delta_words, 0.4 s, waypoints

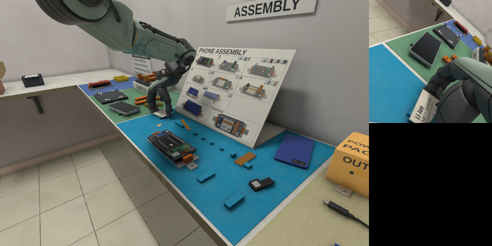R -109 282 722, 0 100 0, -71 0 70, 70, tips 19 9 149, 31 98 150, 8 98 150, -13 48 79. Camera 301, -2 43 90, 100 4 0

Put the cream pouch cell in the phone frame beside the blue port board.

R up 8 close 16t500506500i500498500m500499500r500501495
